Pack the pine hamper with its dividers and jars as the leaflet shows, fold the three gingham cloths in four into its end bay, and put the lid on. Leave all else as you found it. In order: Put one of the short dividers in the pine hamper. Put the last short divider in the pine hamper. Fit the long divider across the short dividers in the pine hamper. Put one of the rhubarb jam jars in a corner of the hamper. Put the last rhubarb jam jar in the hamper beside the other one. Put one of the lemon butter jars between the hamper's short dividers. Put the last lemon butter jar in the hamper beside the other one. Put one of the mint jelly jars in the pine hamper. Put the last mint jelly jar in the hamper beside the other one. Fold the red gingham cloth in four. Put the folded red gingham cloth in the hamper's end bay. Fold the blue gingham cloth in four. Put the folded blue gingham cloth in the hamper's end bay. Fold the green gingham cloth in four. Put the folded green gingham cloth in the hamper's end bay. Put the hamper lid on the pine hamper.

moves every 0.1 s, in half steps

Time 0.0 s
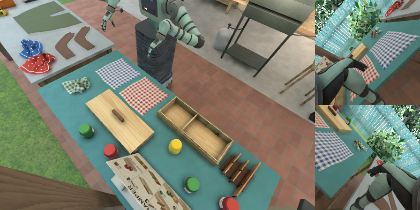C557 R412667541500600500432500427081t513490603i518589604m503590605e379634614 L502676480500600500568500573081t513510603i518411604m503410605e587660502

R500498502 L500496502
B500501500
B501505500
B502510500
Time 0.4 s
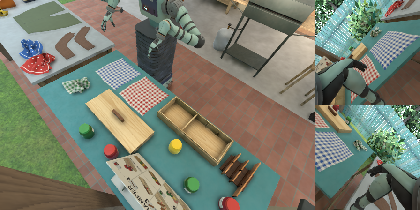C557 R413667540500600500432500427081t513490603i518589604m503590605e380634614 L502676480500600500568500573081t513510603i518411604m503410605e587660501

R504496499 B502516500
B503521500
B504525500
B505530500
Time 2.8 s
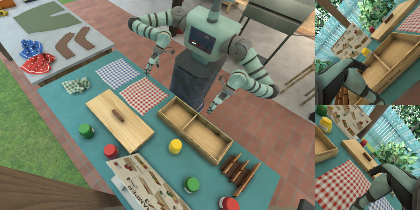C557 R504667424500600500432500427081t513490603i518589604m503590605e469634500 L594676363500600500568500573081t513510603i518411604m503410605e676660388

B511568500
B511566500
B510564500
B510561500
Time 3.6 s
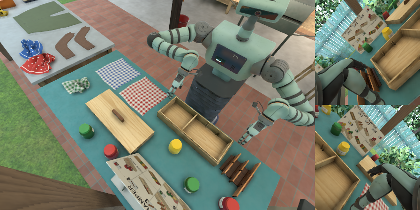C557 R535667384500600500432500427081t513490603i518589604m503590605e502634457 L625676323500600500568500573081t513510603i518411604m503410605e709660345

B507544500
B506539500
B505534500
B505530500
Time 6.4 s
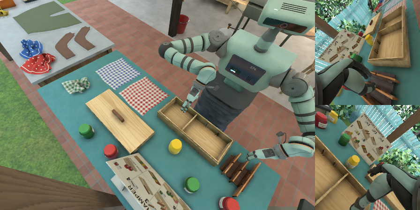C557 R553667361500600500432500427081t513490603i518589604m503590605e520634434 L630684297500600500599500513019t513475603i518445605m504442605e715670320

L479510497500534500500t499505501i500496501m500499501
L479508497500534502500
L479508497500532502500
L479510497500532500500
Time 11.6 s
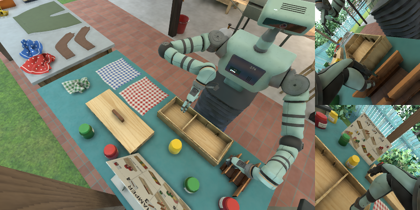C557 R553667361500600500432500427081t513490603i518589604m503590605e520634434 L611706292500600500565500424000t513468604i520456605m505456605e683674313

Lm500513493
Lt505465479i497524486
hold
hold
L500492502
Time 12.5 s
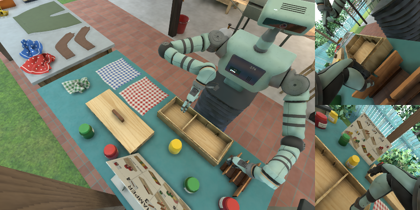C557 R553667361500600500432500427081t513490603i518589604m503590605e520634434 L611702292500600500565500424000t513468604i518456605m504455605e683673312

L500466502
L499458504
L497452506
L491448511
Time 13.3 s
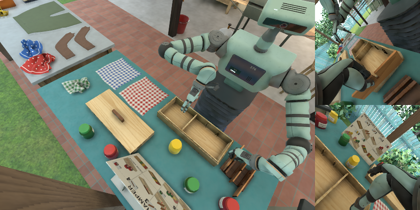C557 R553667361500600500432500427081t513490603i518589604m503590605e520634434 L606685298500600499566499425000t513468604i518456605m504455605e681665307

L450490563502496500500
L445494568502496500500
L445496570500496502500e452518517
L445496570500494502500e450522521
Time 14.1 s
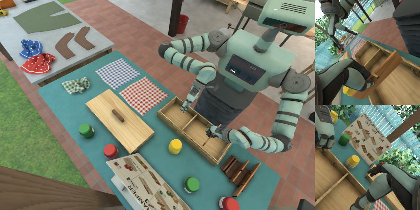C557 R553667361500600500432500427081t513490603i518589604m503590605e520634434 L582684326501600500570499429000t513468604i518456605m504455605e662669313

L462508548e461518527
L471512536
L479514525
L488510516
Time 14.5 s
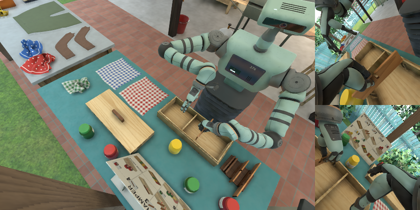C557 R552667361500600500432500427081t513490603i518589604m503590605e520634434 L574687334500600500571500430000t513468604i518456605m504455605e655673317

L493506509
hold
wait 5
L502496500
hold
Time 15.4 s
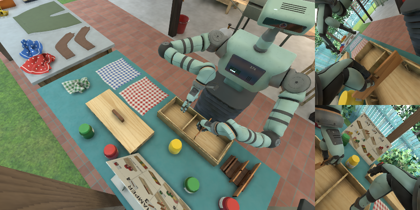C557 R553667361500600500432500427081t513490603i518589604m503590605e520634434 L573688335500600500571500430000t513468604i518456605m504455605e655673318

hold
L502498502
L504498501502498502500
L504498501503498504500
L504500501505500505500
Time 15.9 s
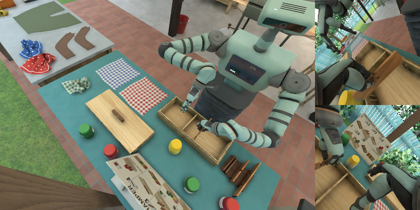C557 R552667361500600500432500427081t513490603i518589604m503590605e520634434 L573689335499600501572501430000t513468604i518456605m504455605e655674318

L504502501507500505500
L504502501507498505500
L502504502
L502506502
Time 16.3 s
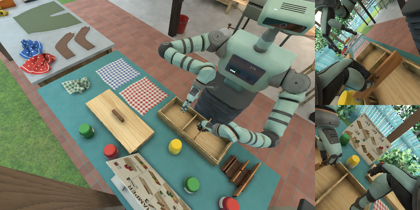C557 R553667361500600500432500427081t513490603i518589604m503590605e520634434 L574690336495600505572507431000t513468604i518456605m504455605e657676320

L502508502
L502508500
L502506500t506466480i498525485m500514491
L502506502
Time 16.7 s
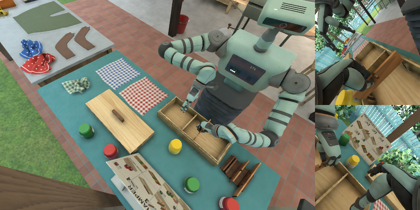C557 R553667361500600500432500427081t513490603i518589604m503590605e520634434 L574692335495600505572507431000t513468604i518456605m504455605e658677320

L502508502
L502506502
L502502502
L502500502
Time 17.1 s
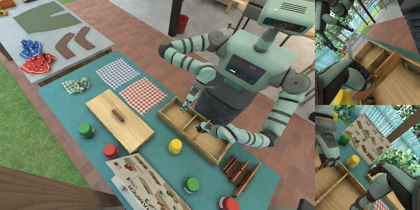C557 R553667361500600500432500427081t513490603i518589604m503590605e520634434 L574694336495600505572507431000t513468604i518456605m504456605e658678321

hold
Lm501513493
hold
hold
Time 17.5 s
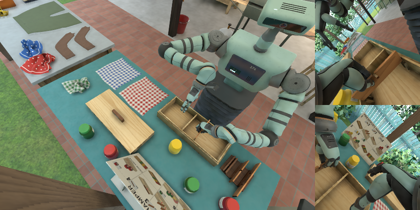C557 R553667361500600500432500427081t513490603i518589604m503590605e520634434 L574694336495600505572507431000t513468604i518456605m502456605e658678321

L500496500
L500498500502502500500
L500498500504504499500
L498500500502504498500
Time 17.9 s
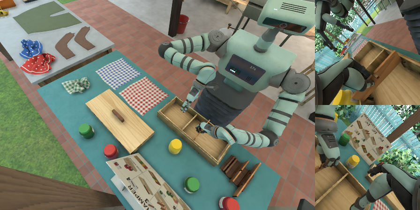C557 R553667361500600500432500427081t513490603i518589604m503590605e520634434 L574694335496600507571508430000t513468604i518456605m502456605e658678321

hold
L500502502500502500500
L500504500
L500506500
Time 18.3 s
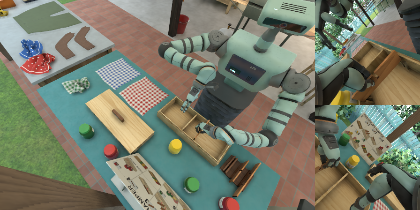C557 R553667361500600500432500427081t513490603i518589604m503590605e520634434 L573695336497600507570507429000t513468604i518456605m502456605e657678321

L502506500
L502506500
hold
L500500502
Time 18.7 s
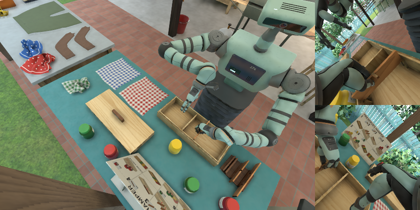C557 R553667361500600500432500427081t513490603i518589604m503590605e520634434 L573697335497600507570507429000t513468604i518456605m502456605e657679322

L500500500
hold
hold
hold
L502498500t505466480
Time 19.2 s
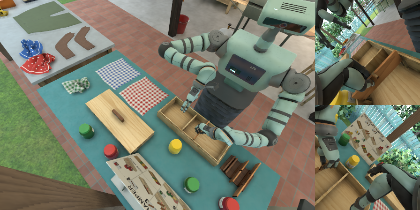C557 R553667361500600500432500427081t513490603i518589604m503590605e520634434 L573697335497600507570507429000t513468604i518456605m502456605e657679322

L502502500500500500500
L500504500
L500506502
L500508502
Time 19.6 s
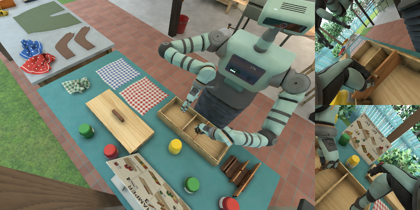C557 R553667361500600500432500427081t513490603i518589604m503590605e520634434 L573698336497600507570507429000t513468604i518456605m502456605e657679322

L500510500
L502508500498500502500
L502508500
L500508500500500500500
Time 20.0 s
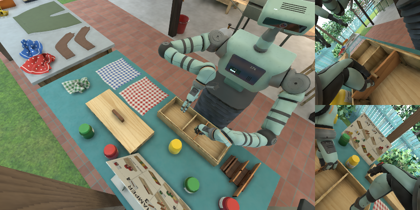C557 R553667361500600500432500427081t513490603i518589604m503590605e520634434 L573701336496600507570507429000t513468604i518456605m502456605e658681324

L500510500e495508511
L500510500
L500508500
L502508500t504467481m502513492
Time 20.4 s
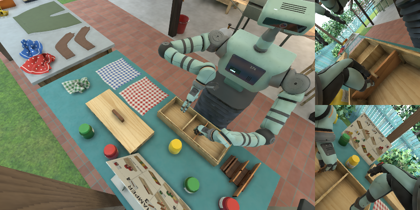C557 R553667361500600500432500427081t513490603i518589604m503590605e520634434 L573703336496600507570507428000t513468604i518456605m502456605e658682325

L502510500
L500508500
L500508502
L502508502
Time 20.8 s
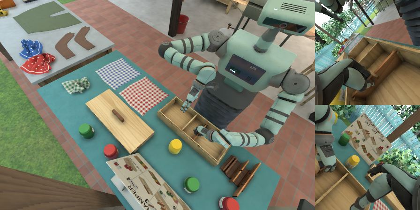C557 R553667361500600500432500427081t513490603i518589604m503590605e520634434 L573706336496600507570507429000t513468604i518456605m505456605e658683326

L502506500
L500498500
L502498500
hold
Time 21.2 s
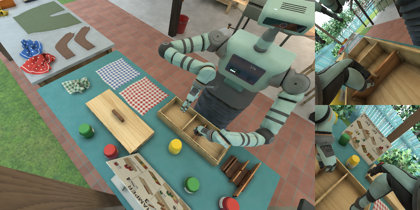C557 R553667361500600500432500427081t513490603i518589604m503590605e520634434 L573706336496600507570507429000t513468604i518456605m505456605e658683326

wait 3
Lt504468482i498524486
Lt501483494i499512495m500506497
Lt500501500i500499500m500500501
Lm500499500
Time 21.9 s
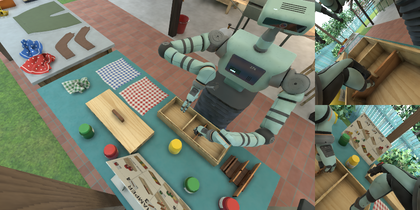C557 R553667361500600500432500427081t513490603i518589604m503590605e520634434 L573706336496600507570507429002t513469604i518455606m505455606e658683326

Lt500501500i499498500m500498500
Lt500501499m500498499
Lt500503499i500497499m500497499
L502496502t500509500i500490500m500491500
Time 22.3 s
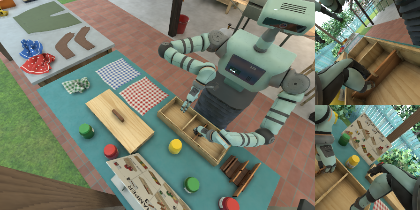C557 R552667361500600500432500427081t513490603i518589604m503590605e520634434 L573706335496600507570507429006t513471604i517453605m505452605e658683326

Lt500510500i500488500m499489500
Li500491500
Lt500503500
hold
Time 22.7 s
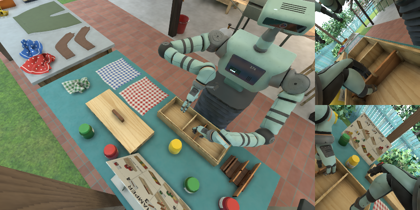C557 R553667361500600500432500427081t513490603i518589604m503590605e520634434 L573706335496600507570507429027t513480604i518441605m504442605e658683326

hold
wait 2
L502492502
L502486502
L500476502
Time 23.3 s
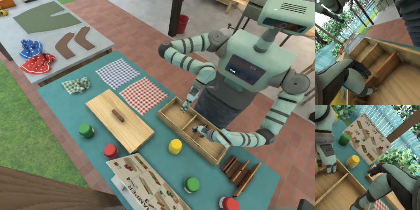C557 R553667361500600500432500427081t513490603i518589604m503590605e520634434 L573704336496600507570507429027t513480604i518441605m504441605e658683325

L502466500
L506458497
L509452495
L518450485
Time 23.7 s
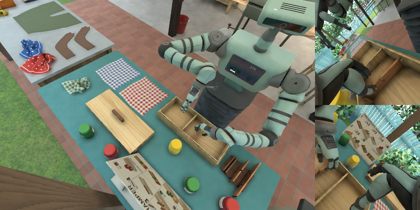C557 R552667361500600500432500427081t513490603i518589604m503590605e520634434 L575695334496600507570507429027t513480604i518441605m504441605e658679321

L527454474500502500500
L539464460
L547472447498502498500e533482475
L552484440
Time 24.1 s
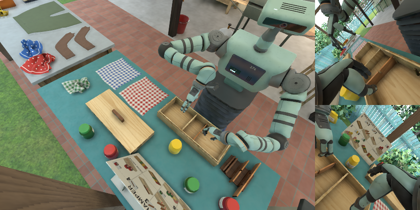C557 R553667361500600500432500427081t513490603i518589604m503590605e520634434 L583688324496600505569506428027t513480604i518441605m504441605e664674315

L556494436498504498500
L557498432498504498500
L555496432497502496500
L557496432495502497500e534484485
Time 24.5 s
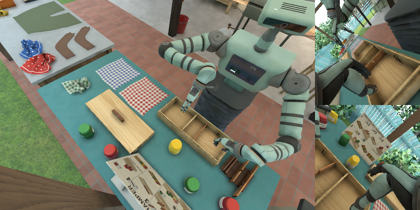C557 R553667361500600500432500427081t513490603i518589604m503590605e520634435 L594688311498600504568505426027t513480604i518441605m504441605e674670310

L558498434496504499500
L556498434496504499500
L556496434
L554500438497502496500
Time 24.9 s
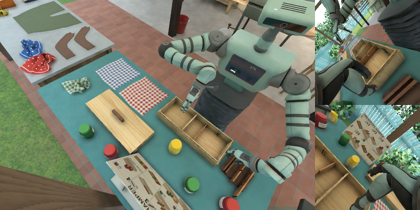C557 R553667361500600500432500427081t513490603i518589604m503590605e520634435 L608688294499600502566502425027t513480604i518441605m504441605e682666308

L553508442497502496500
L546518451498502498500
L539526460e505508503
L526532472
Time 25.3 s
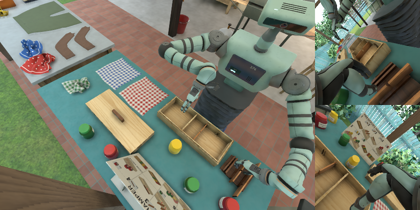C557 R553667361500600500432500427081t513490603i518589604m503590605e520634434 L617692284499600501565501424027t513480604i518441605m504441605e686665307

L518538485498500498500
L509536495
L504532499
L502530502
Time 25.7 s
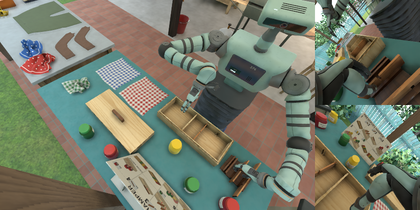C557 R553667361500600500432500427081t513490603i518589604m503590605e520634434 L620701282500600500565500424027t513480604i518441605m504441605e686668309

L500524502
L500514502
L500508502
hold
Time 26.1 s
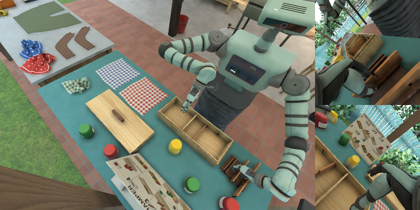C557 R553667361500600500432500427081t513490603i518589604m503590605e520634434 L620706282500600500565500424027t513480604i518441605m504441605e685670310

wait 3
L501496504
L499496504
hold
hold
